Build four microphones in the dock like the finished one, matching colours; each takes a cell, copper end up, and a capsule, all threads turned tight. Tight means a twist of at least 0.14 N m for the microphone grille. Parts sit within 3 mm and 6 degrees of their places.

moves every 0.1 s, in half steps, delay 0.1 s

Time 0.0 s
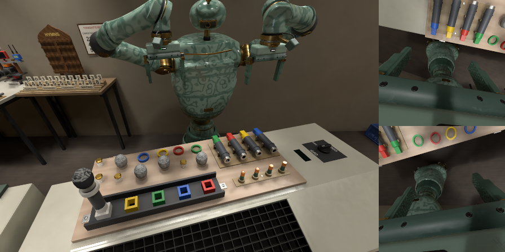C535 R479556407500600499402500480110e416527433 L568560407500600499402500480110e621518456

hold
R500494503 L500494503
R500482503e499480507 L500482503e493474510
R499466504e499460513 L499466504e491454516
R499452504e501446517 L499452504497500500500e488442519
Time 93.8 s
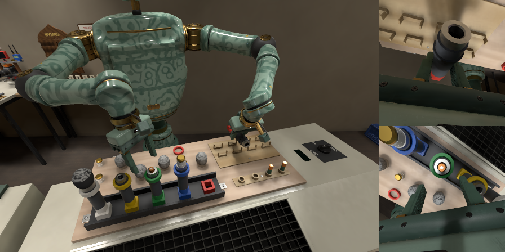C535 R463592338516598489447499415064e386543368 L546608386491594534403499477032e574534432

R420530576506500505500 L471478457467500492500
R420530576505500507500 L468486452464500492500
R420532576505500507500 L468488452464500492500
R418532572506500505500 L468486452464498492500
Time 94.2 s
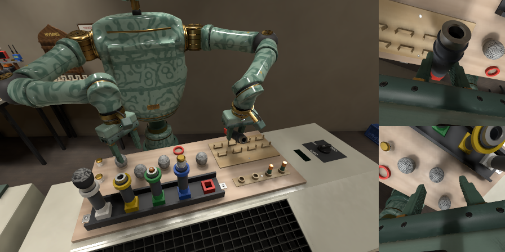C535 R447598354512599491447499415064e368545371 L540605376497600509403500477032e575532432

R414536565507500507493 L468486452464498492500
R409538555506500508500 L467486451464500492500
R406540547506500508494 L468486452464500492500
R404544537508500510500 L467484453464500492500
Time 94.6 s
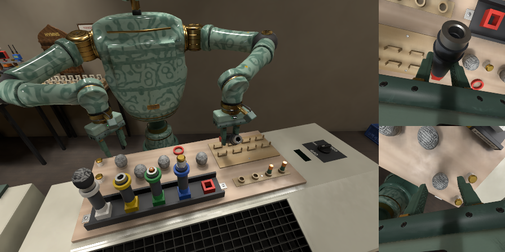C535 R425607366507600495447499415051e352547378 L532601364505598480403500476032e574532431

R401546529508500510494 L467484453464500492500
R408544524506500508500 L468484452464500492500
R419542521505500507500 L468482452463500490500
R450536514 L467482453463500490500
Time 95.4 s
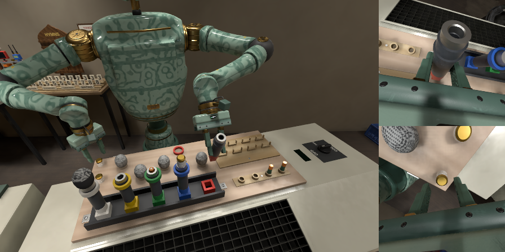C535 R405620371501600500447500415045e337550391 L519594345515575436403499476032e567537422

R500500503 L471496460466500490500e473532476
L477520468466500490500e475544483
L486544479470500491500
L492544490478500494500
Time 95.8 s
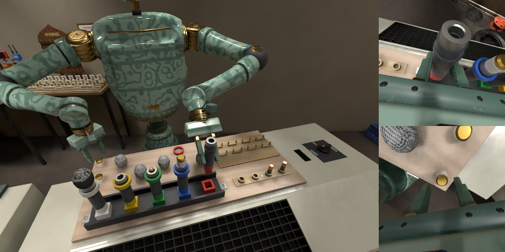C535 R405620371501600500447500415045e337550391 L514598338519557420403499476032e562546418

L499532499487500496500
L500520503
hold
L501502501
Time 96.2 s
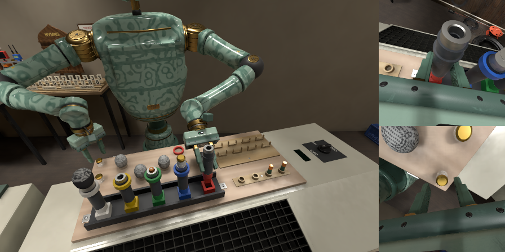C535 R405620371501600499447500415045e337550391 L514603337520552417403499476032e561550419

hold
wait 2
L501500499
L501504496499498499500
L501506493
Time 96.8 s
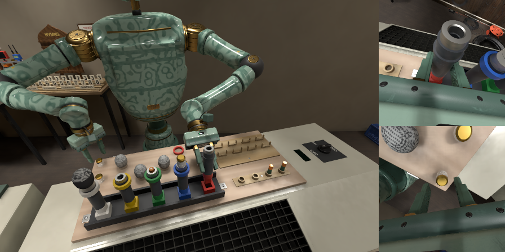C535 R405620371501600500447500415045e337550391 L514603337520552417403499476032e560551418

L501506493500498500500
L503504494
L503506497
L500508500
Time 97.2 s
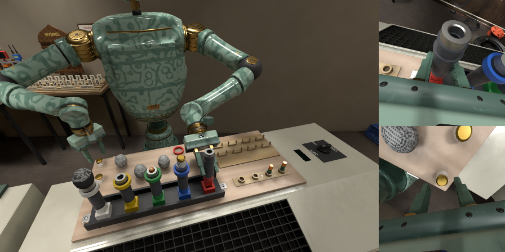C535 R405620371501600500447500415045e337550391 L515605335522552417403500475032e559552418

L499510501
L499510501
L499510501
L500512500
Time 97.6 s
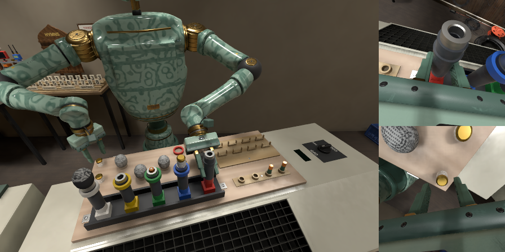C535 R405620371501600499447500415045e337550391 L514607335521552417403500475032e559553418

L500510500e496500496
L500510503
L500508503
L501510501
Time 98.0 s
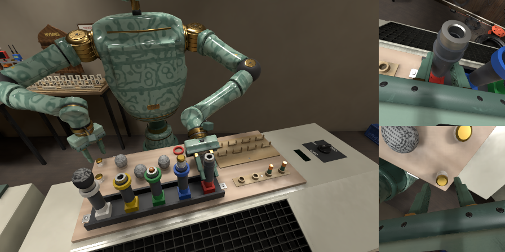C535 R405620371501600499447500415045e337550391 L514610335521552417403500475032e558554418

L500510500
L499510501
L499508501
hold
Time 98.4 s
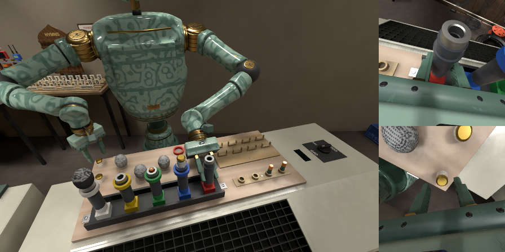C535 R405620371501600499447500415045e337550391 L514612335522551417403500475032e558555418

L500500500
hold
hold
hold
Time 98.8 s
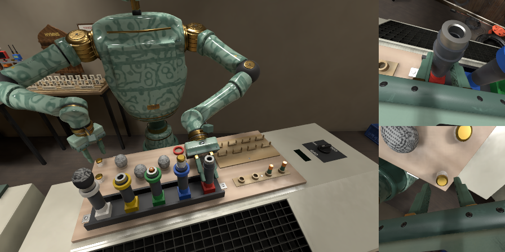C535 R405620371501600500447500415045e337550391 L514612335522552417403500475032e558555418

hold
hold
R500506500 L499500501500500500517
R499516501
R499530501
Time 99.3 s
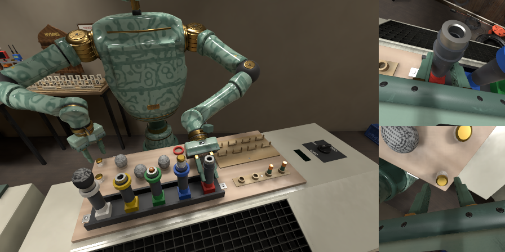C535 R405621371501600500447500415045e337551391 L514612335522552417403500475049e558555418

R499538501
R501532501
R501518501499500499500
R500510500
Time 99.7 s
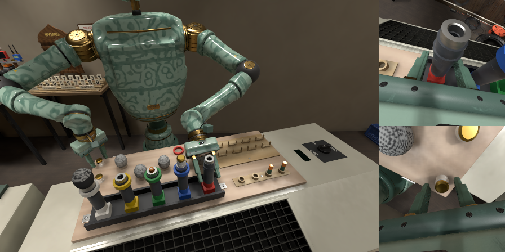C535 R406628371501600499447500415045e338554391 L514612335522552417403500475049e558555418

hold
R500502500
R499500501500500500460
R499500501500500500460
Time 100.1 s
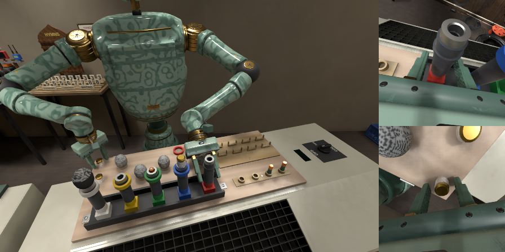C535 R405629371501600499447500415043e338554392 L514612335522552417403500475049e558555418

R499498501500500500472
hold
hold
hold
R501486501 L498492511
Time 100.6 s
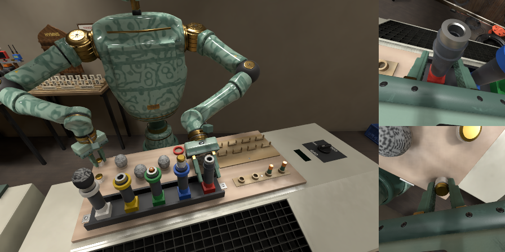C535 R405629371501600499447500415025e338554392 L514612335522552417403500475049e558555418

R504470498 L496484526
R521454486 L499472548504498501500
R543444474 L507468566509498502500e537480528
R565444462 L537480569519500503500
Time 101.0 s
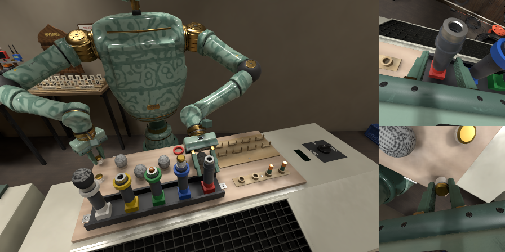C535 R408622369501600499447500415025e340551388 L514608343522554418403499474049e562553422

R578448452 L567496563529502507500
R583450448 L582504553534502510500
R584450447 L584506547536500508500
R583450448 L588506537536500508500e541448553
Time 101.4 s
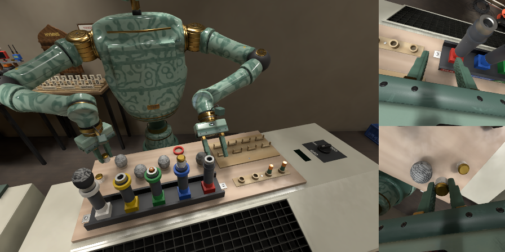C535 R425611359501600500447500415025e356548376 L527607355517570431403500475049e575544434

R580450448 L589506524537500510494
R581450447 L594506507537500510500
R584450447 L597506494536502508495
R583450448 L600504483536502508500
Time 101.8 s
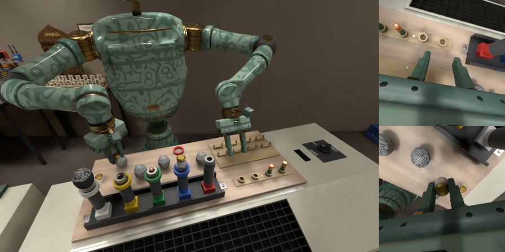C535 R442600348501600500447501415025e375542369 L547608359512587452403500476038e579535441

R583450448 L596502474533500508496
R583448448 L588504472530500509500
R583450448 L577508475527502506500
R577454451 L548514486517502505500
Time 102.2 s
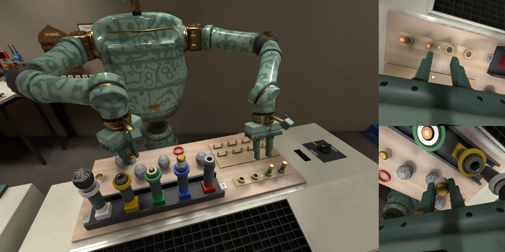C535 R460590337501600500447501415025e396536367 L566609353506596473403499476034e576534435

R570462456 L520518496507500501500
R547482472 L506514500
R521506486 L501506501
R504514493 L499502501500500500500
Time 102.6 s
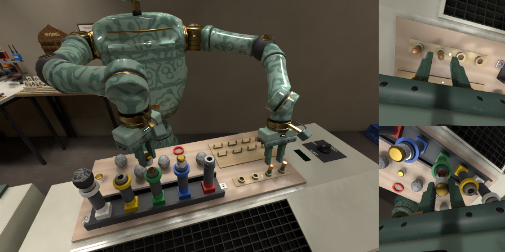C535 R473584330501600500447501415025e411533369 L571613352505598478403499477034e575536432

R500508497
hold
hold
R499500501
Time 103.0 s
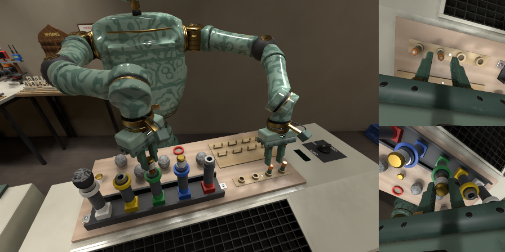C535 R473585329501600500447500415025e412534369 L571613352504598478403499477034e575536432

hold
hold
hold
R500502500
R499506501
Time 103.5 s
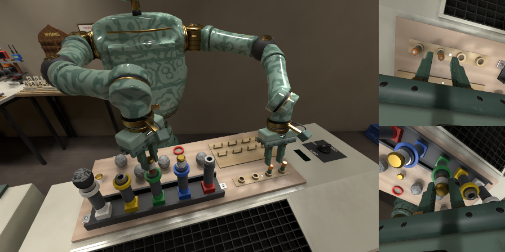C535 R473586329501600500447500415025e412534369 L571613352504598478403499477034e575536432

R499510501499500499500
R499510501
R499510501
R499510501
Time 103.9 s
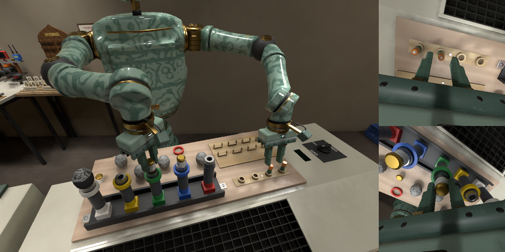C535 R473588329502600499447500415025e411536369 L571613352504598478403499477034e575536432

R500510500
R500510500
R500510503
hold
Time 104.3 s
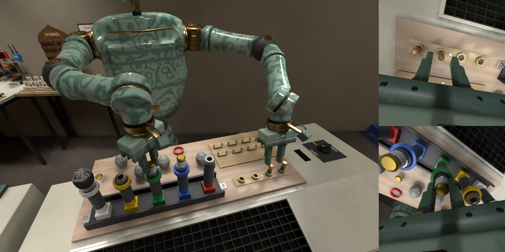C535 R473590329502600499447500415025e411537370 L571613352504598478403499477034e575536432

R500498500
hold
hold
hold
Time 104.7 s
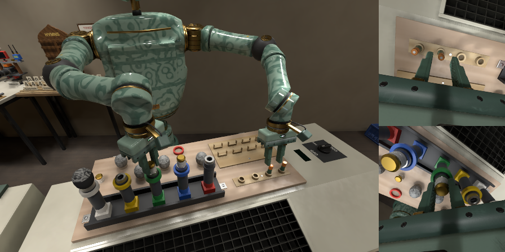C535 R473590329502600499447500415025e411536370 L571613352504598479403499477034e575536432

hold
R499500501
hold
R499498501500500500517 L500502500
L500512500
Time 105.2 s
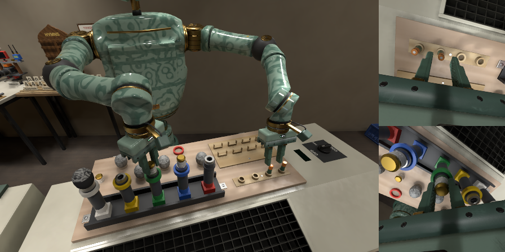C535 R473590329502600499447500415025e411537369 L571613352504598478403499477034e575536432

L500522500
L499526501
L497520500
L499512501
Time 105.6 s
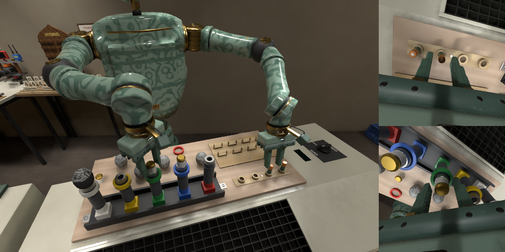C535 R473590329502600499447500415042e411536369 L571618352504598479403499477034e574539431

L500504500
L500500500
hold
L499500501500500500466
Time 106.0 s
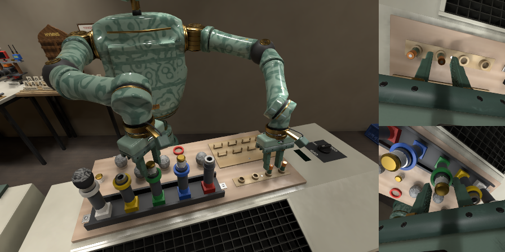C535 R473590329502600499447500415042e411536369 L571619352504598478403499477034e573539431

hold
hold
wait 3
R499488501 L500486500
R499470501 L499470501
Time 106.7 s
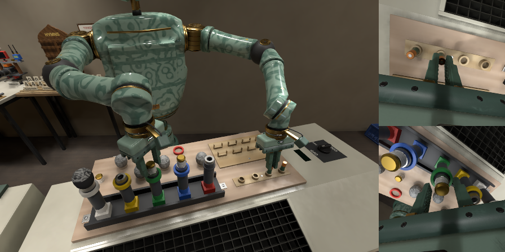C535 R473590329502600499447500415042e411536369 L571619352504598479403499477013e574539431

R500442500499500499500 L490448499
R502428507497500494504 L477436495
R509458535494500492500 L451434488
R516502566494500489505 L426442484
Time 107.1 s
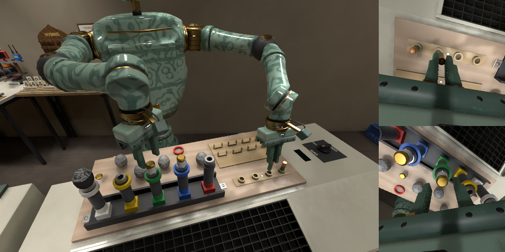C535 R473578330504600497447500415046e407531368 L568608351504597478403499477013e574533432

R518538581492500488500 L413448480e482470470
R520554585492500488503 L413448480e477468466
R520560585494500489500 L413448480e473466464
R520560585495500487504 L414448481
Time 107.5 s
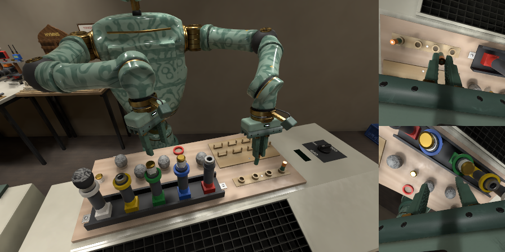C535 R477586347513599491447499415051e399538367 L550596347505598479403500477013e570527425

R520560585495500487500 L414450481
R518562587494500489503 L411448479
R520560585494500489500 L411446479
R520560585492498488503 L414448481499500501500
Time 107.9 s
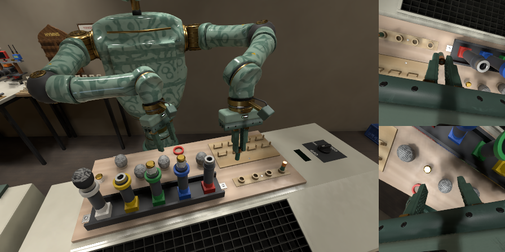C535 R482599365521597486447500415058e398547369 L531586343505598479403500477013e561520416

R518560584492498488500 L420454484
R519560583494500489500 L427460485
R517564567495500490500 L453484489
R512566552495500490500 L478506494
